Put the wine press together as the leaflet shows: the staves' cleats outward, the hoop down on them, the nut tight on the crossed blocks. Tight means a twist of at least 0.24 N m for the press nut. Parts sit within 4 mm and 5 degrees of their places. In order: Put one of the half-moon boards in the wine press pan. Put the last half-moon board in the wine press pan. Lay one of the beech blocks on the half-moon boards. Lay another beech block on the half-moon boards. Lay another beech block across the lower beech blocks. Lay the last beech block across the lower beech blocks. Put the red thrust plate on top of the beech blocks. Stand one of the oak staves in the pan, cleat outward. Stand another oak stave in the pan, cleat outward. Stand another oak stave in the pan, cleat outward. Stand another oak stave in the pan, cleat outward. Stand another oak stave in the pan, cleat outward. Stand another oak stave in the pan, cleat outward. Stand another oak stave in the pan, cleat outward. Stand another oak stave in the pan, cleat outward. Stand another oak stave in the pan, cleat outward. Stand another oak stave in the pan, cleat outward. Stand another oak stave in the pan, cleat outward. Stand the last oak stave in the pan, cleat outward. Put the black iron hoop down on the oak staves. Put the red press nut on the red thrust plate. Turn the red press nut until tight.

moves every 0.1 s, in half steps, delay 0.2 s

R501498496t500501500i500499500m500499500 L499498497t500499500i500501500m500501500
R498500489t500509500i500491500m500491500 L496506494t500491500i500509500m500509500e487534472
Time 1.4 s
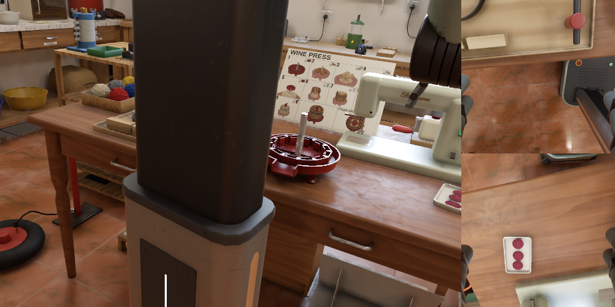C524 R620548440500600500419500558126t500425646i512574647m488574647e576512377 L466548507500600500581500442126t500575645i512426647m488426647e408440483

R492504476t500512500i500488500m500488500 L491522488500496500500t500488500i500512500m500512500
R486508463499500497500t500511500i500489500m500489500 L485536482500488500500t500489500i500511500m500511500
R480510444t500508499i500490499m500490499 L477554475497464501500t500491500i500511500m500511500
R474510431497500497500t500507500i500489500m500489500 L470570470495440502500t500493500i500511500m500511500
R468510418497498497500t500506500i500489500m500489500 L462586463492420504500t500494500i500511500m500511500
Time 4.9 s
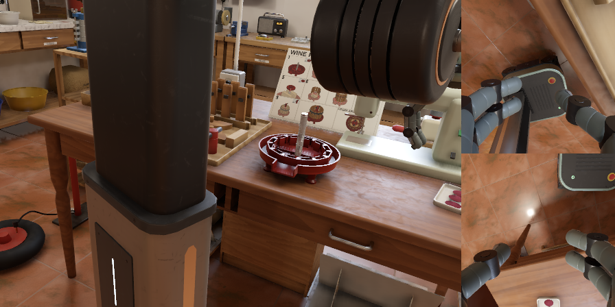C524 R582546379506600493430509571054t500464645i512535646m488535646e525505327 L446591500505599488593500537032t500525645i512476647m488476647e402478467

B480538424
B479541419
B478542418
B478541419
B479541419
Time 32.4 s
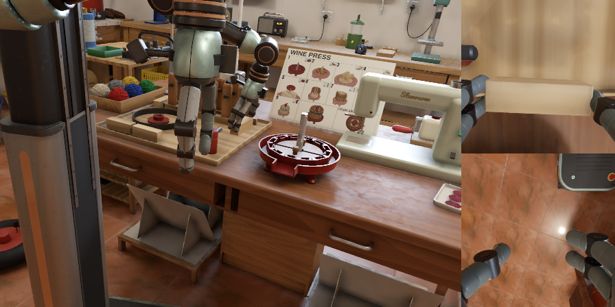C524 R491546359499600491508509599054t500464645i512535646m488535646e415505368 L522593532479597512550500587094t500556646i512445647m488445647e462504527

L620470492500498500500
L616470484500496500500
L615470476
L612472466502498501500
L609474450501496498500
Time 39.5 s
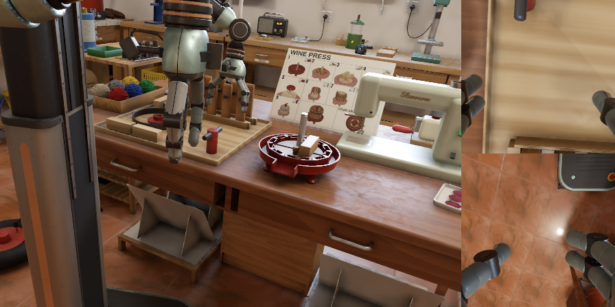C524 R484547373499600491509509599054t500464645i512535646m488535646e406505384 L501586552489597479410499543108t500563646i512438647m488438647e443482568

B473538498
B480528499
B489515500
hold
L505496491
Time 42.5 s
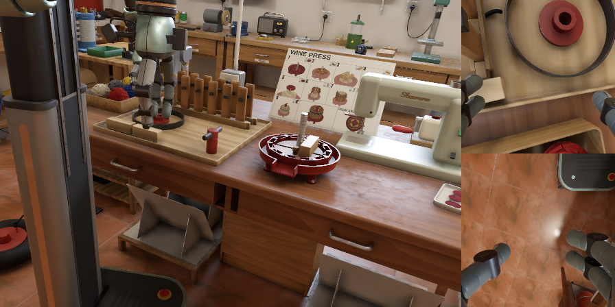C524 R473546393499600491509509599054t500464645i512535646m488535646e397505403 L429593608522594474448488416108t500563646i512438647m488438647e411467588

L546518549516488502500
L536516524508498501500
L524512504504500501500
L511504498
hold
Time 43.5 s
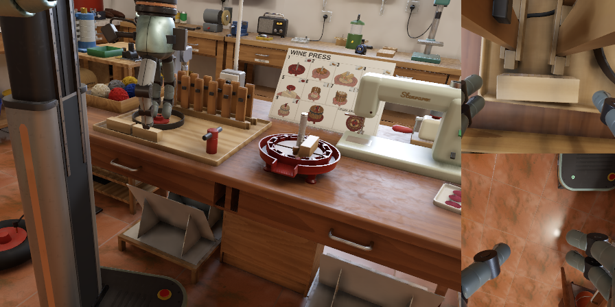C524 R473546393499600491509509599054t500464645i512535646m488535646e397505403 L440598620522597490460500408108t500563646i512438647m488438647e417472587

L503530499
L503530499500502500500
L501524498
L501516498
hold
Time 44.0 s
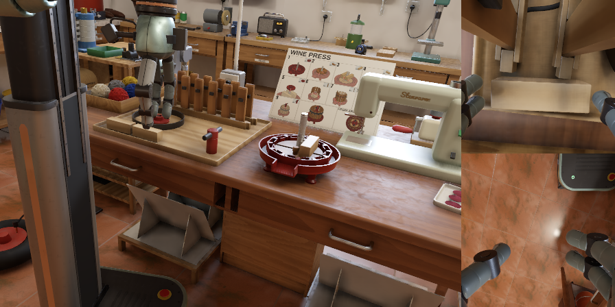C524 R473546393499600491509509599054t500464645i512535646m488535646e397505403 L441605620523597491460501409108t500563646i512438647m488438647e422483582

hold
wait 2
Lt500496500i500502500m500502500
Lt500493500i500505500m500505500
Lt500494500
Li500505500m500505500
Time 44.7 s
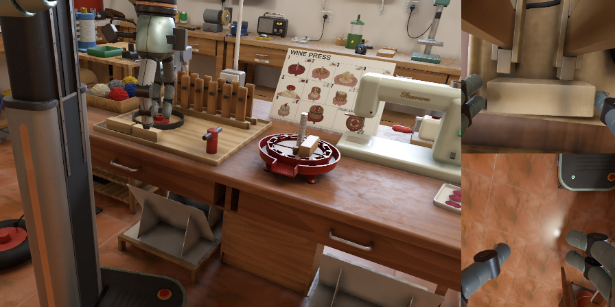C524 R473546393499600491509509599054t500464645i512535646m488535646e397505403 L441607620523597491460501408103t500560646i512440647m488440647e423484581

Li500505500m500505500
Lt500503500i500501500m500501500
Lt500494501i500505501m500505501
Lt500483501i500512501m500512501
Lt500475501i500519501m500520501
L500484500t500476500i500519500
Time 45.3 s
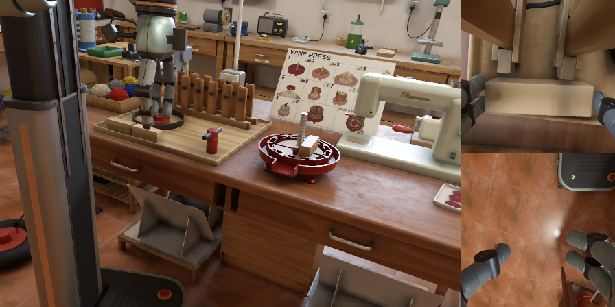C524 R473546393499600491509509599054t500464645i512535646m488535646e397505403 L441607620522597491460501408097t500558646i512444647m488444647e423484581

L500464500t500475499i500521500m500521500
L499450497
L496444494
L480456478496500499500t500475499
L464476459492500497500
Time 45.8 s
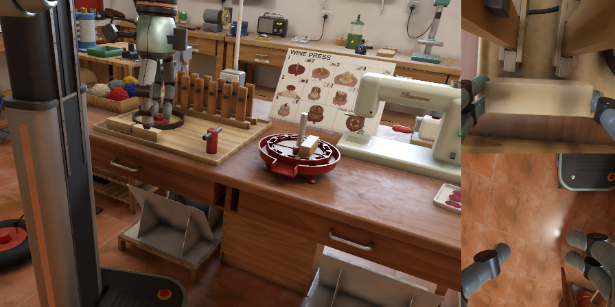C524 R473546393499600491509509599054t500464645i512535646m488535646e397505403 L440599620522597491460501409094t500557646i512445647m488446647e416471588

L459488432485500495500
L462492404474500491500
L479488388463510485500
L499482385459526479500
L522476387459542472500
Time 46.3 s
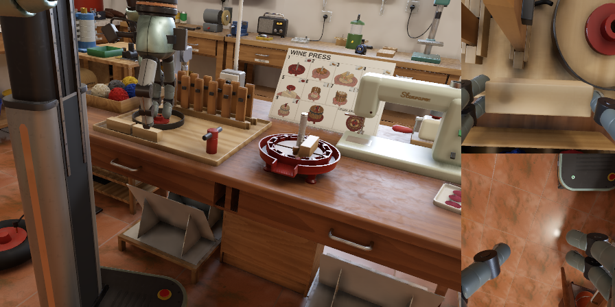C524 R473546393499600491509509599054t500464645i512535646m488535646e397505403 L431594603527593476459489410094t500557646i512445647m488446647e408466586

L541474392463552467500
L558472398474558465500
L573470403488558464500
L585468416503556467500
L596468422516558472500
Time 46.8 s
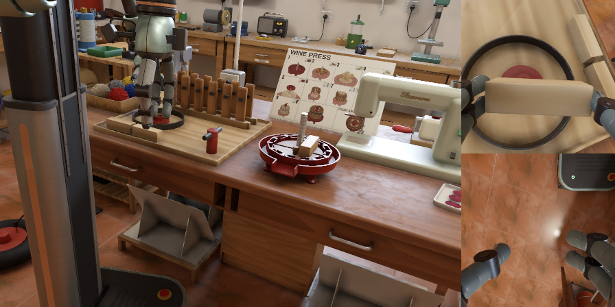C524 R473546393499600491509509599054t500464645i512535646m488535646e397505403 L440587574530572438422482441094t500557646i512445647m488446647e409471584

L590472439526550482500
L577480458529538491500
L574484467527532495500
L572486473527524497500
L569488478526512503500
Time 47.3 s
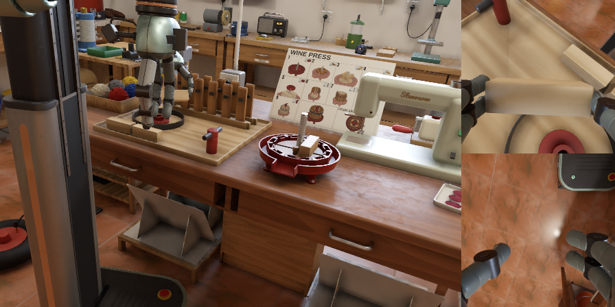C524 R473546393499600491509509599054t500464645i512535646m488535646e397505403 L463581557515580441402504481094t500557646i512445647m488446647e418464593

L568490482527504508500
L571492487529502508500
L587496495531502509500
L599500504531500509500
L593506512523498506500
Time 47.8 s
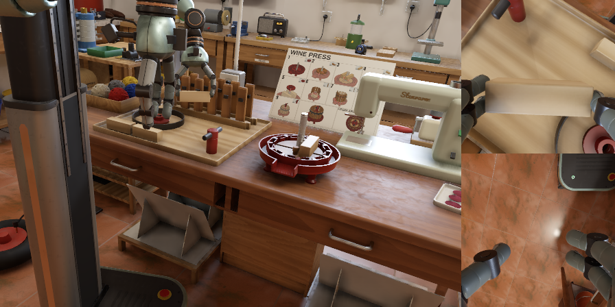C524 R473546393499600491509509599054t500464645i512535646m488535646e397505403 L482579552506592462400503492094t500557646i512445647m488446647e425471591

L569510521514498503500
L541512523508500503500
L520512520
L505506510
hold
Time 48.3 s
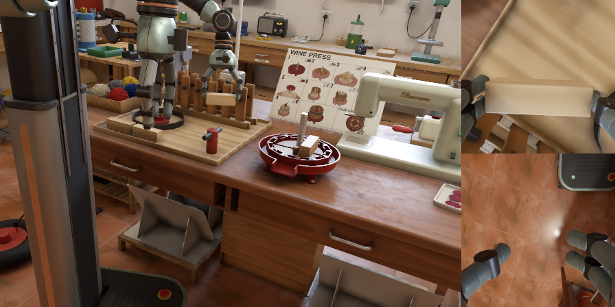C524 R474546393499600491509509599054t500464645i512535646m488535646e397505403 L501582557502597476400500492094t500557646i512445647m488446647e432485583

hold
hold
hold
B502492502
B504478506
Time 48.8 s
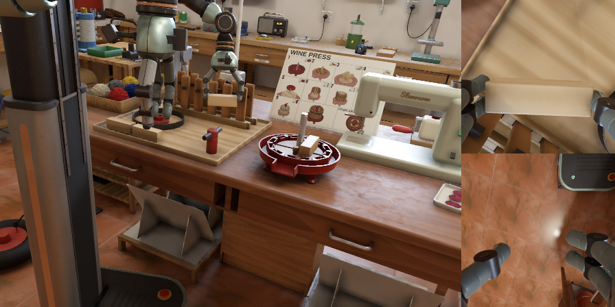C524 R473546393499600491509509599054t500464645i512535646m488535646e397505403 L501582558502597476400500492094t500557646i512445647m488446647e432485583

B507462510
B510451513
B512444515
B511445515
B510450513
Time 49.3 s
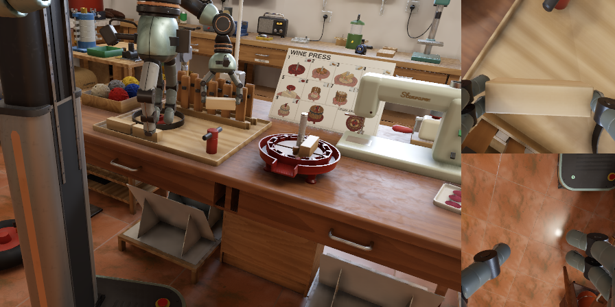C524 R477546378499600490506510599054t500464645i512535646m488535646e400505379 L499582543503597476401500489094t500557646i512445647m488446647e429485563

B508460511
L500504513 B506474507
B502490503
hold
hold
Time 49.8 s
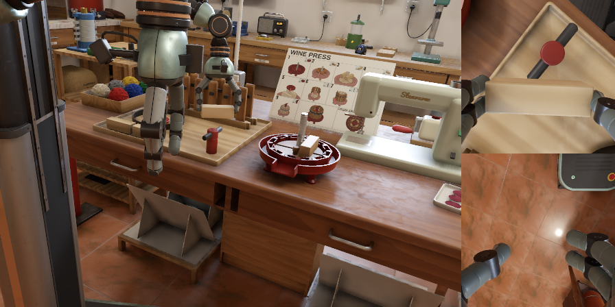C524 R482547356499600491502509600054t500464645i512535646m488535646e405505362 L498582523504597477401500485094t500557646i512445647m488446647e427485544

hold
hold
hold
hold
hold
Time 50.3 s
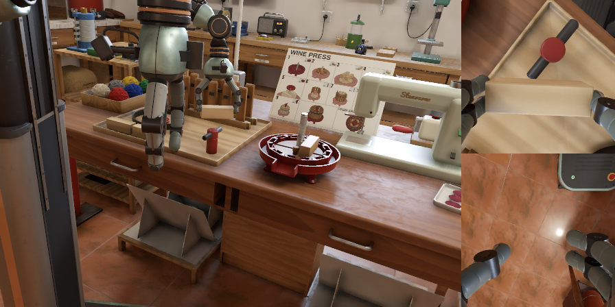C524 R482546358500600491502509600054t500464645i512535646m488535646e405505362 L497582525504597476401500485094t500557646i512445647m488446647e427485545

hold
hold
L518498492500496500500
L544498480500488500500
L576500466500468500500
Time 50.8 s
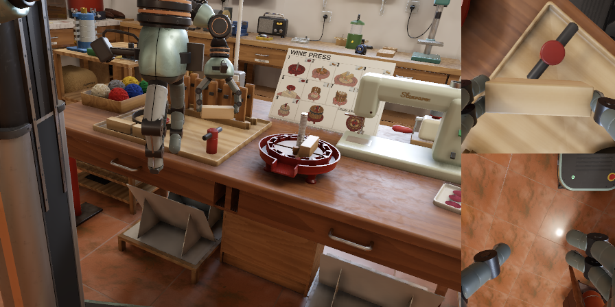C524 R482546358499600491502509600054t500464645i512535646m488535646e405505362 L498582525504597477401500484094t500557646i512445647m488446647e428487544

L598504457500448500500
L613506451500436500500
L620506450500430500500
L621508448501426498500
L611508451503432499500
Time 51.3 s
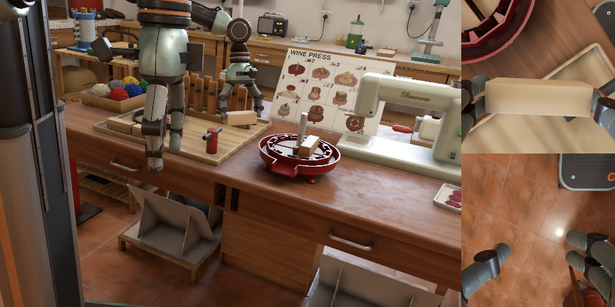C524 R482546358499600491502509600054t500464645i512535646m488535646e405505362 L522584514513597479416499446094t500557646i512445647m488446647e442503526

L598508457501444498500
L578508466501458498500
L551510478500476500500
L528510487500490500500
L512506496
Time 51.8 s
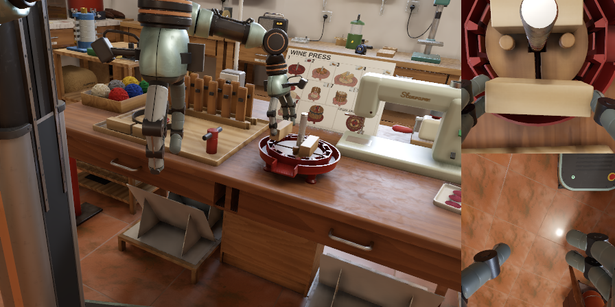C524 R482547358499600491502509600054t500464645i512535646m488535646e405505362 L548587503521597488453500412094t500557646i512445647m488446647e460509508

hold
hold
hold
hold
hold
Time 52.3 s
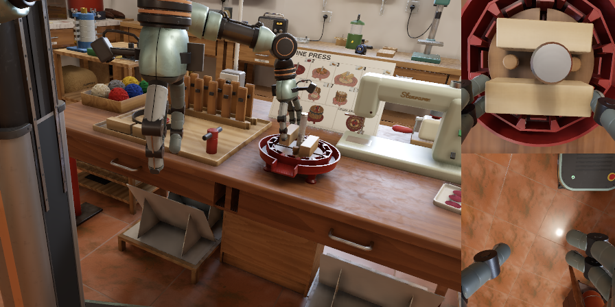C524 R482546358499600491502509600054t500464645i512535646m488535646e405505362 L551588502521597489455499411094t500557646i512445647m488446647e462509507

hold
L496496501
hold
hold
hold
L503510497501500498500
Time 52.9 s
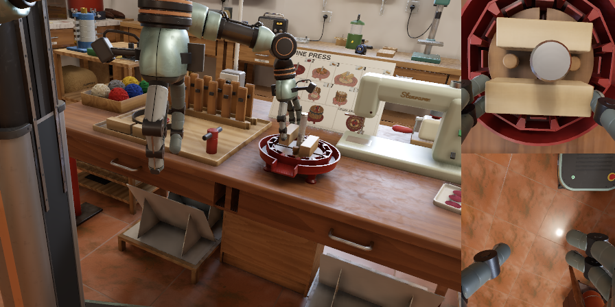C524 R482547358499600491502509600054t500464645i512535646m488535646e405505362 L551588502521597489455500411094t500557646i512445647m488446647e462509507

L506520494
L503524492501502498500
L501520496
L498512499
L498502499
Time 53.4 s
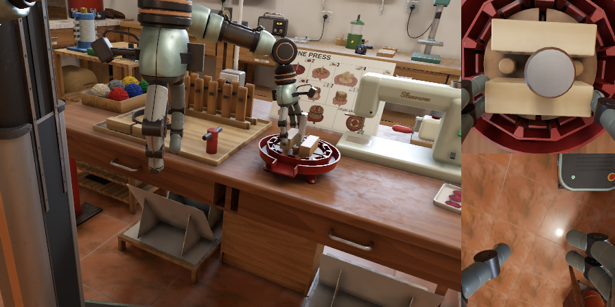C524 R482547358499600491502509600054t500464645i512535646m488535646e405505362 L552593501522597489454500411094t500557646i512445647m488446647e464509505

hold
hold
Lt500481500i500516500m500515500
Lt500494500i500505500m500505500
Lt500501500i500499500m500499500
Lt500502500i500498500m500498500
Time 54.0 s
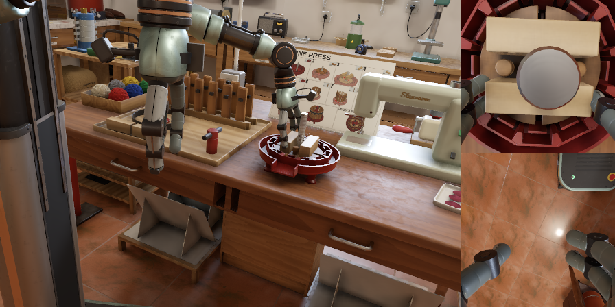C524 R482547358499600491502509600054t500464645i512535646m488535646e405505362 L552594501522597489454501411097t500558645i512444647m488444647e464509504

Lt500503500i500497500m500497500
Lt500504500i500496500m500496500
Lt500505500i500494500m500494500
Lt500503500i500496500m500496500
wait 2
L498496499
L498484499
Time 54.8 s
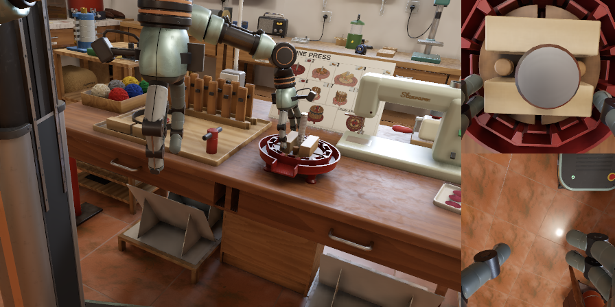C524 R482547358499600491502509600054t500464645i512535646m488535646e405505362 L552594501522597489454500411108t500564645i512438647m488438647e464509504

L497472501
L499464502
L497464501
L498476499
hold
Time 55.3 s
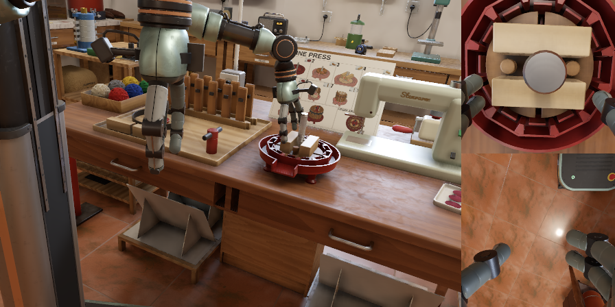C524 R482547358499600491502509600054t500464645i512535646m488535646e405505362 L552587501523597489454501411108t500564645i512438647m488438647e462509506

hold
L482490504500502500500t500494500i500504500m500504500
L459482509500510500500t500486500i500512500m500512500
L427484519501534503500
L405490527502562505500i500511500m500512500
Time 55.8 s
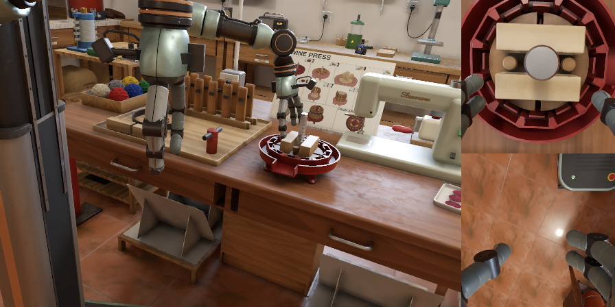C524 R482547358499600491502509600054t500464645i512535646m488535646e405505362 L548585502522597488452501412099t500558645i512442647m488442647e458509509

L396496530504584506500t500496500i500512500m500512500
L396500530507600505500t500497500i500512500m500512500
L398502529507604505500t500495500i500512500m500512500
L396504530509606505500t500492500i500505500m500505500
L396504530510606502500t500491500i500505500m500504500
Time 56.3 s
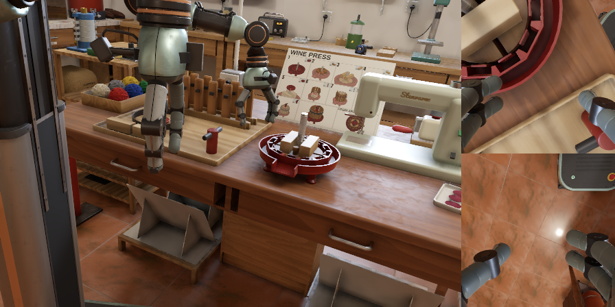C524 R482546358499600491502509600054t500464645i512535646m488535646e405505362 L521584510506598483404501471071t500548645i512460647m488460647e441505523

L399506527509604499500t500491500m500502500
L394508528507606498500t500499500i500505500m500505500
L394508528507606498500t500493499i500509499m500509499
L392510527508608496500t500497500i500502500m500502500
L395510526506606494500i500498500m500498500
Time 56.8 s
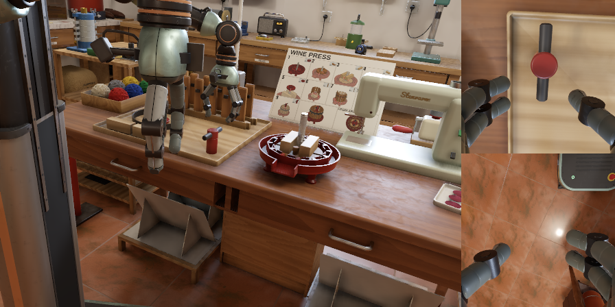C524 R482546358499600491502509600054t500464645i512535646m488535646e405505362 L493586518494599492422500563055t500539645i512467647m488467647e425496532

L398512523505602493500
L394516522503604492500
L393520521500604494500
L395524520500598494500
L412528515499572496500
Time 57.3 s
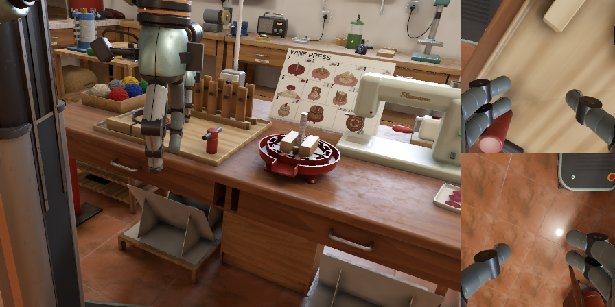C524 R482546358499600491502509600054t500464645i512535646m488535646e405505362 L465590525497600501508500600054t500536645i512465647m488465647e407481538

L424530511499546497500
L454528505499522497500
L474524501
L492514499500502500500
hold
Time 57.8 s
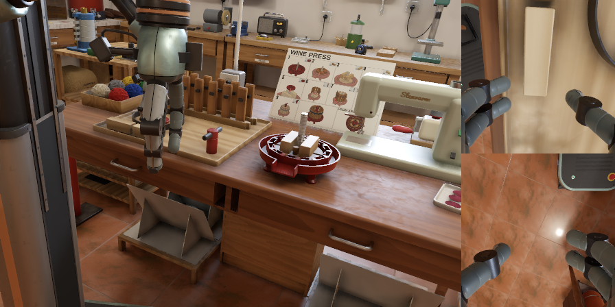C524 R482546358500600491502509600054t500464645i512535646m488535646e405505362 L448598528501600500546500589054t500536645i512465647m488465647e399477535

hold
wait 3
L503500499
hold
hold
hold
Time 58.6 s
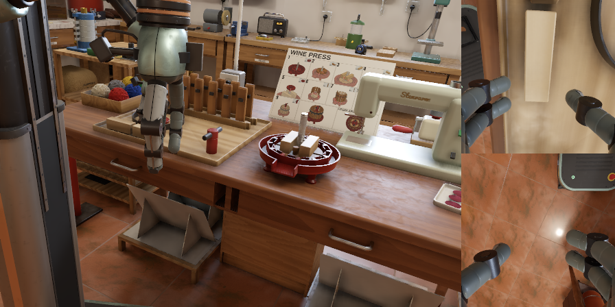C524 R482546358500600491502509600054t500464645i512535646m488535646e405505362 L449599528500600500546500589054t500536645i512465647m488465647e399478534

L499506497t500495500i500505500m500505500
L499512497
L499516497t500495500i500505500m500505500
L498514499t500495500i500505500m500505500
L498514499501500503500t500495500i500505500m500505500
L501514498t500495500i500505500m500505500
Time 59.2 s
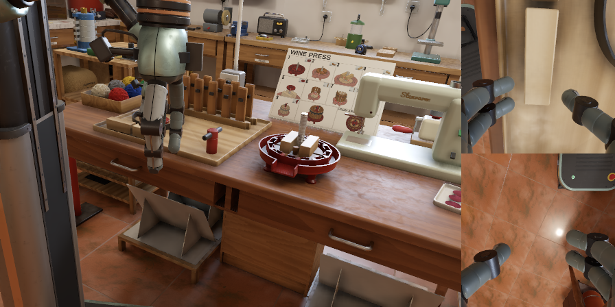C524 R482546358500600491502509600054t500464645i512535646m488535646e405505362 L448602528500600500546500589044t500531646i512470647m488470647e400481531

L500512500t500495500i500505500m500505500
L500510500t500495500i500505500m500505500
L501510498t500495500i500505500m500505500
L501510498t500495500i500505500m500505500
L500506500t500499500i500505500m500505500
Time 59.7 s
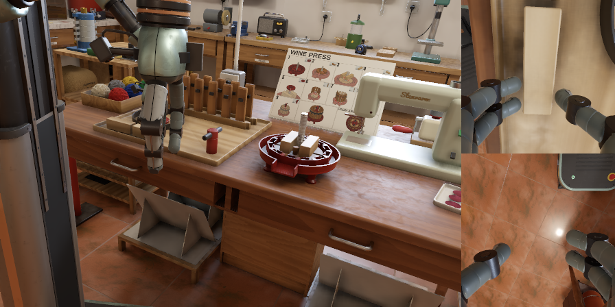C524 R482546358500600491502509600054t500464645i512535646m488535646e405505362 L448605528499600501546500589030t500524645i512477647m488477647e401484529

L500504500t500495499i500503499m500503499
Lt500487495i500509497m500509497
L500498500t500478491i500515494m500515494
L500482500t500477490i500517494m500517494
L500462500
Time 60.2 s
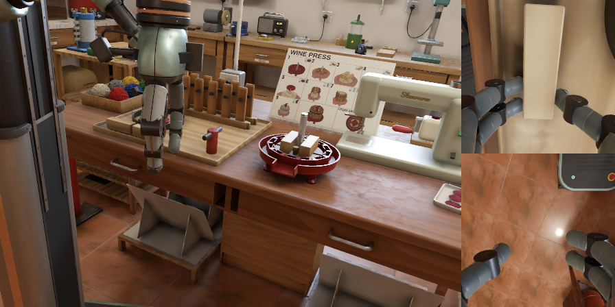C524 R482546358500600491502509600054t500464645i512535646m488535646e405505362 L448606528499600501546500589025t500522645i512479647m488479647e401484528

L503450499i500517494m500517494
L511448498
L535452491
L564460483
L591464471
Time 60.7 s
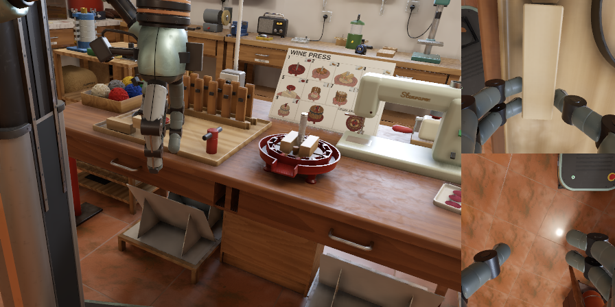C524 R482546358500600491502509600054t500464645i512535646m488535646e405505362 L450596528499600501546500589024t500521645i512480646m488480646e400476536

L610464461
L618466451
L613470447
L611474444
L613476441
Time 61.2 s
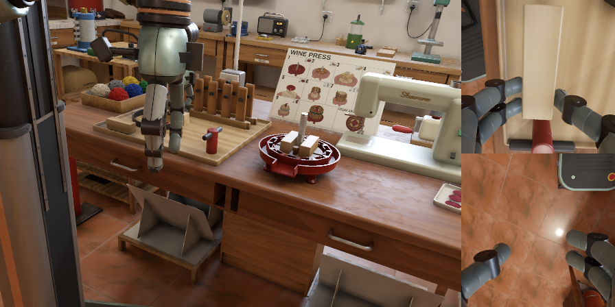C524 R482546358500600491502509600054t500464645i512535646m488535646e405505362 L476587518499600501546500589024t500521645i512480646m488480646e411490531

L612476438
L610478437
L609480439
L609480439
L608480441
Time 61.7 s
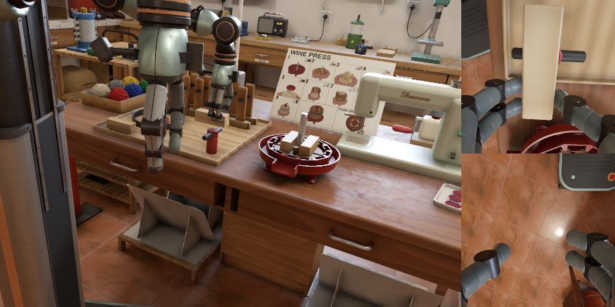C524 R482546358500600491502509600054t500464645i512535646m488535646e405505362 L506581502499600500546500589024t500521645i512480646m488480646e432509508

L610482442
L616482444
L616484450
L615488463
L607494479501498498500
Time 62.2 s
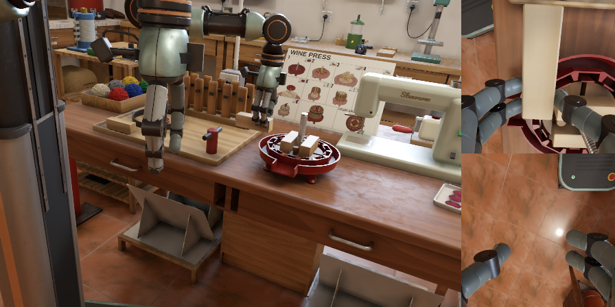C524 R482546358499600491502509600054t500464645i512535646m488535646e405505362 L536576486499600501546500589024t500521645i512480646m488480646e461512489

L591504501
L563514520
L535518526
L514516520
L502510511
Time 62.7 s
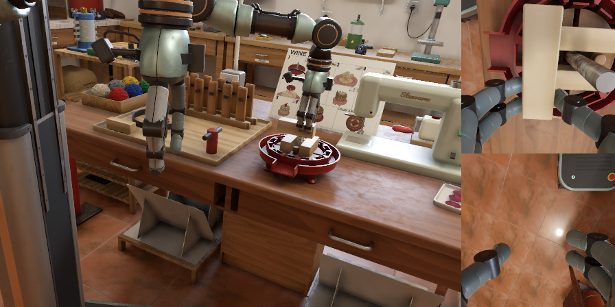C524 R482547357499600491502509600054t500464645i512535646m488535646e404505362 L561578484499600501545500589024t500521645i512480646m488480646e483504488

hold
hold
hold
hold
hold
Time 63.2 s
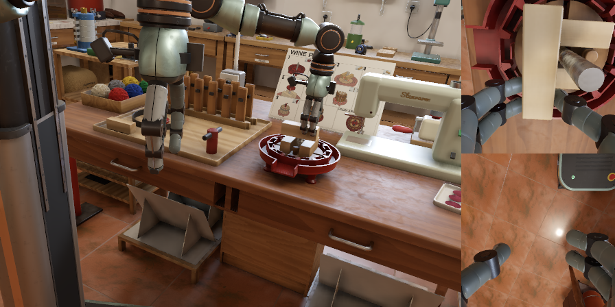C524 R482547357499600491502509600054t500464645i512535646m488535646e404505362 L562580486500600501545499589024t500521645i512480646m488480646e484504489

hold
L496498501
hold
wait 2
L501508504499500502500
L501518509
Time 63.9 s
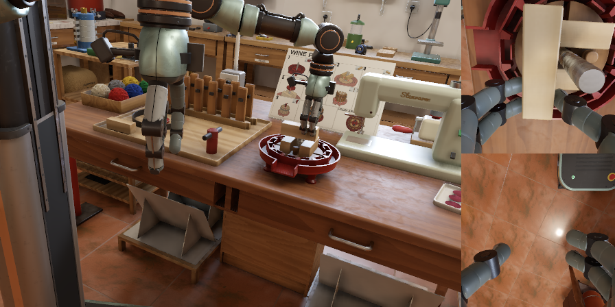C524 R482547358499600491502509600054t500464645i512535646m488535646e405505362 L561580486500600501545499589024t500521645i512480646m488480646e484504489

L501520509499500502500
L499516504
L497510501
hold
hold
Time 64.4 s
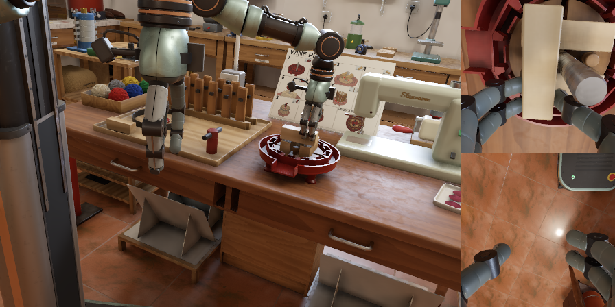C524 R482547358499600491502509600054t500464645i512535646m488535646e405505362 L562585488498600500545501589024t500521645i512480646m488480646e487502490

hold
Lt500484494i500514495m500513495
Lt500494499i500505499m500505499
Lt500501500i500499500m500499500
Lt500502500i500498500m500498500
Lt500503500i500497500m500497500
